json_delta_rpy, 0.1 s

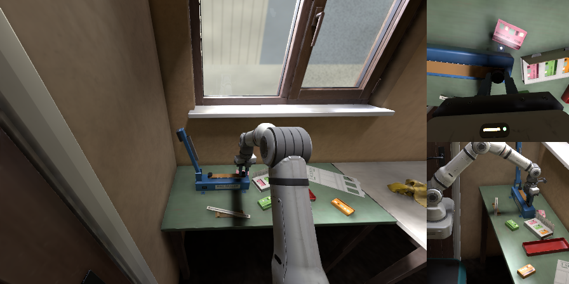R 657 83 105, 0 0 -100, 38 -92 0, 27. Camera 13 163 688, 85 13 -51, 15 -99 0

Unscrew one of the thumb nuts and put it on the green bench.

{"arm": {"position": {"x": 0.2, "y": 0.4, "z": -0.2}, "rotation": {"roll": 0.0, "pitch": 0.0, "yaw": 1.5}, "grip": 0.21}}
